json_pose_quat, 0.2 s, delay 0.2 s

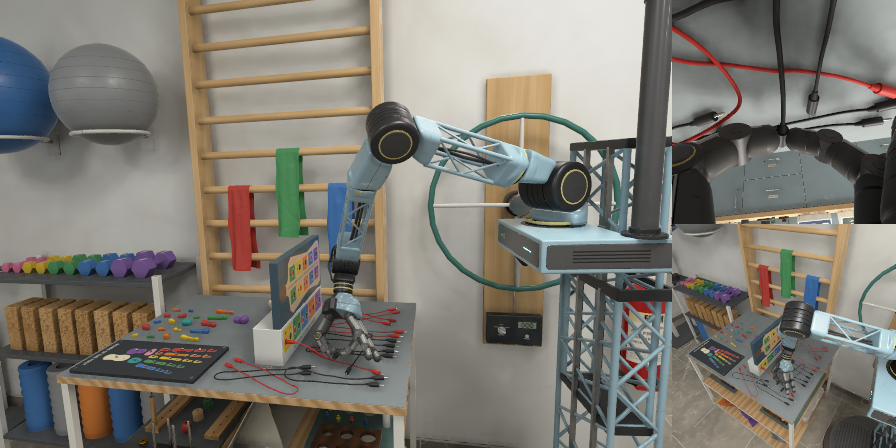R 667 77 846, 8 50 -86, -94 32 10, 4, tips 0 -16 158, 30 110 169, 0 12 160, -30 107 170. Camera 542 1211 1394, 10 -98 -15, -99 -10 -4
{"arm": {"position": [0.667, 0.077, 0.846], "rotation": [0.181, -0.550, 0.792, 0.191], "gripper": 0.004, "thumb": [0.000, -0.016, 0.158], "index": [0.030, 0.110, 0.169], "middle": [0.000, 0.012, 0.160], "ring": [-0.030, 0.107, 0.170]}}

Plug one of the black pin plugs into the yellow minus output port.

{"arm": {"position": [0.656, 0.059, 0.885], "rotation": [0.196, -0.391, 0.877, 0.200], "gripper": 0.000, "thumb": [0.000, -0.004, 0.151], "index": [0.030, 0.104, 0.172], "middle": [0.000, -0.006, 0.149], "ring": [-0.030, 0.096, 0.175]}}
